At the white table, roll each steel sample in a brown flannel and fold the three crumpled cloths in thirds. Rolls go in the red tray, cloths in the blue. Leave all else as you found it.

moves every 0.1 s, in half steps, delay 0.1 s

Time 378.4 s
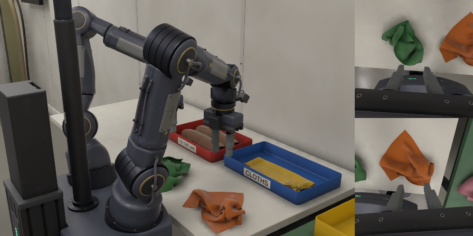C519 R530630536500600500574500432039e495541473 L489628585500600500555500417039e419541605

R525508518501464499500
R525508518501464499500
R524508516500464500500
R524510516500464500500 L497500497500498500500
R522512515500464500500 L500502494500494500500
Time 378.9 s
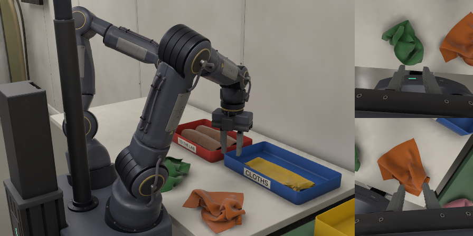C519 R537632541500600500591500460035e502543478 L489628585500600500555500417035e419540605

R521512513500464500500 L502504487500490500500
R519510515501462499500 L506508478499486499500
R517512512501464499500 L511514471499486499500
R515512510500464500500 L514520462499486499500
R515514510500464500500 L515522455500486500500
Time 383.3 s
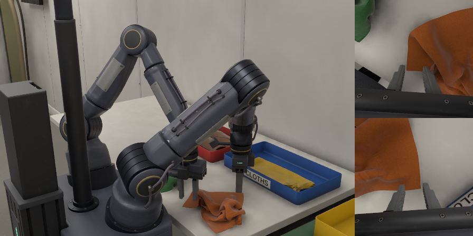C519 R546674561499600497516503599035e538567501 L504673547502600499593498463035e467553581

R499518499 L497518500
R499510501 L497512500
R497508500 L497508500
hold
L499500501
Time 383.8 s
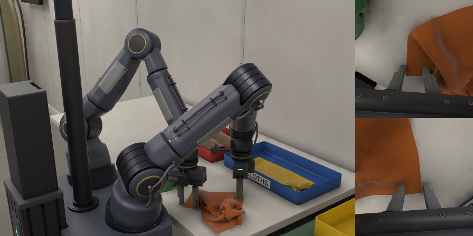C519 R547678561499600498516503599035e540569503 L504678547502600499593498463035e470555578

hold
hold
R499502499500500500495 L497500500500500500496
hold
L497502500
hold
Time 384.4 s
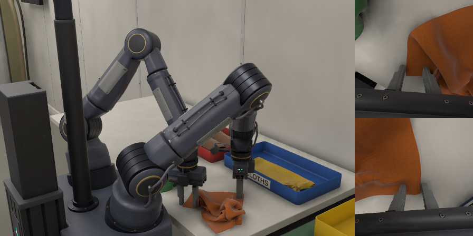C519 R547678561499600497516503599030e540569503 L504678547502600499593497463034e470555579

hold
hold
L499502501500500500497
L499502501500500500490
R497502500500500500496 L497502500501500501497
L499502499501500501505
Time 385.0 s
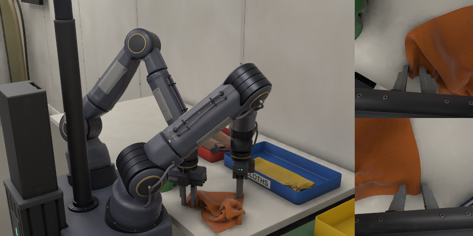C519 R547678561499600497516503599030e540569503 L504678547503600498593497463021e470555579

R497502497500500500495 L501502499
R497502494 L501502499
R496502493500500500495 L503502497500500500495
R496502493 L503502497
R496502493500500500495 L503502497
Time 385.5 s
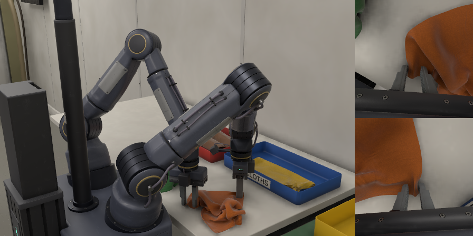C519 R546678560499600497516503599020e540569503 L505678547502600499593497463026e471556578

R497502491 L504502499
R497504491500500500495 L506502497
R496502490 L506502497500500500495e510506504
R496504490500500500497 L507502496e510508504
R496504490 L506502497500500500495
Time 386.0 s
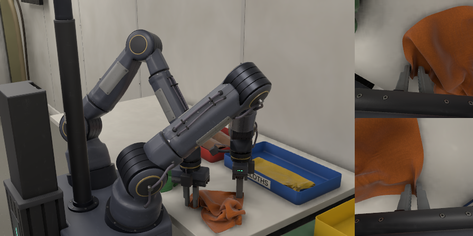C519 R546678559499600497516503599010e539568502 L507678546502600499593497463015e472556578

R497504491500500500497 L503502497
L501502499500500500497
hold
L500502500500500500497
L497502500
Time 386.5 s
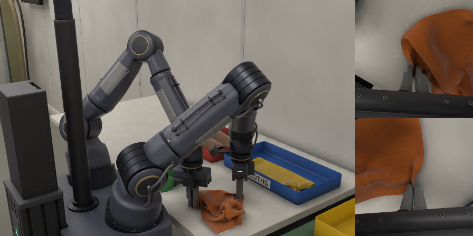C519 R546678558500600498516502599002e539568501 L508678545502600499593497463005e472557579

R497504497499500501504
hold
hold
L497502500500500500504
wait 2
R499484499 L500484500
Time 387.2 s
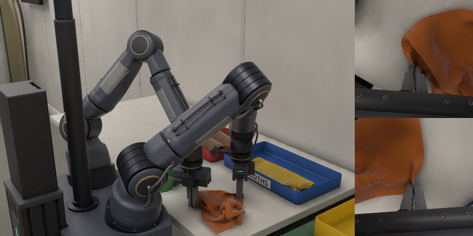C519 R546678558499600497516503599002e539568501 L508678545503600499593497463002e472557579

R500464497 L501464501
R501450501 L501450501
R500450503 L500450503
R500450503 L501452501
R500454503 L501456501
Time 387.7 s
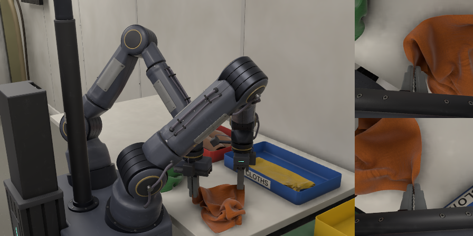C519 R547668558499600497516503599002e536564498 L508668546503600499593497463002e467553582

R500472500 L501472501
L499488501
hold
R499498501
hold
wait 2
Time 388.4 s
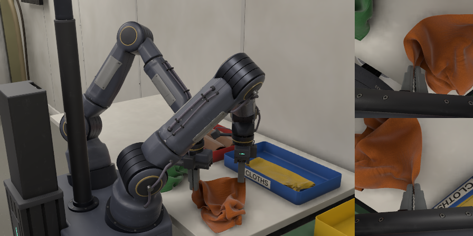C519 R547664558499600497516503599002e534562496 L509664546502600499593497463002e464551583

hold
R497500500
L497500500
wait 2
R504482499501502499500 L496482504500514500500
R510464496 L493464507501526501500
R511454492501502499500 L491456508501532501500
R510456490500502500500 L494458508501532501500
R509456489500504500500 L494458508501534501500
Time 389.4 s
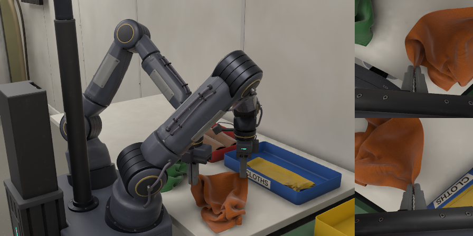C519 R549658557499600498517502599002e532559493 L508658547502600499586498450002e461549587

R507456490 L493456510501534501500
R509454489501502499500 L491454508501534501500
R507456487503502500500 L491456508500532500500
R507456485503504500500 L491454508500532500500e481496526
R509454486501504499500 L491454511501532501500
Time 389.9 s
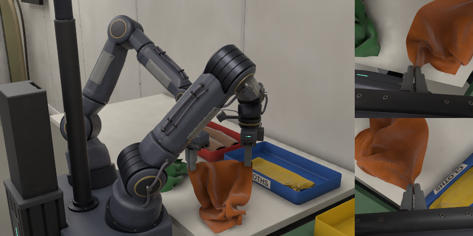C519 R551647554500600499519501598002e527555488 L507647549501600499567499426002e455547592

R509454486501508499500 L493456513503534500500
R507454482503512497500 L494454511504538499500
R508452476504514496500 L495452515506540497500
R508450473503516494500 L495452515506538497500
R506450472502516496500 L497452517504538496500
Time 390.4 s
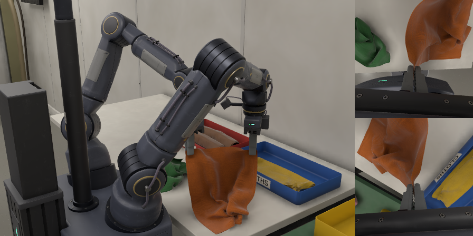C519 R554635549502600502527498596002e520551482 L505635552501600502540501408002e449545598

R505452470503516497500 L500452517504538496500
R504452469504514496500 L501452518506538497500
R502450470504514496500 L500452520506538497500
R498450474504514496500 L500452520506538497500
R496452476502516496500 L500452520506538497500
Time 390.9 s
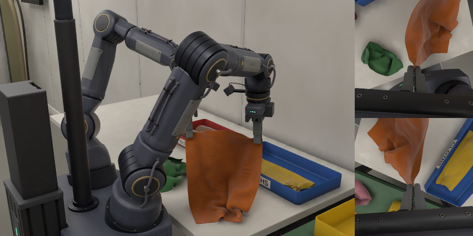C519 R556622542506600505540493591002e509546476 L506622557506600505506505400002e443544601

R493452479502516496500 L501452518506538497500
R492452486504516496500 L502452520506538497500
R487452490506516494500 L502452520506536497500
R485452490506516494500 L504452521509532497500
R482450490507516496500 L505450523510530496500
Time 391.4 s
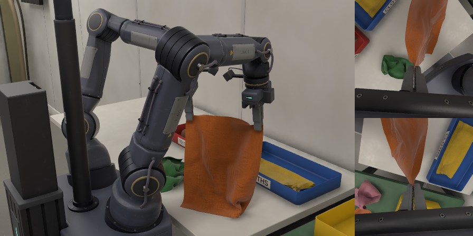C519 R555610537510599507553489584002e499543473 L506610562510599507472510404002e437543603

R482448490507516496500 L508450523510528496500
R482448490507516496500 L511448523510528496500
R479448490507516496500 L512448524509528497500
R479450490509516495500 L511450523509530497500
R479452490509516495500 L509454524510530496500
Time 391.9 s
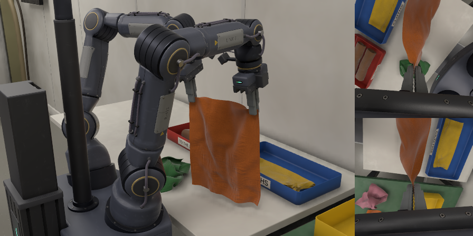C519 R551596534516598512564481575002e488541470 L509596568516598512449518416002e435542604

R480456488507518496500 L505458523510528496500
R482460490507518496500 L502460523510528496500
R483466491506516494500 L498464521510528496500
R485468493506514494500 L494468522510528496500
R483472500506512497500 L487474527509518497500
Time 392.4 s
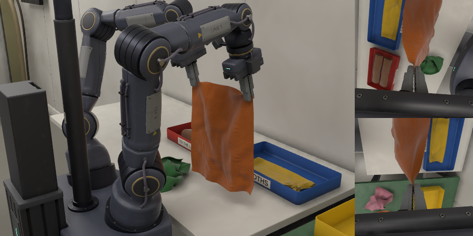C519 R546586532522596515573473563002e479541467 L511586574522596515429527435002e432542605

R477476508504508499500 L481478529504510499500
R470480521503504497500e487498501 L474480536503504497500
R464480532503502497500 L468480542503502497500
R457482541501504499500 L464480549503504497500
R452482551503504500500 L461482554
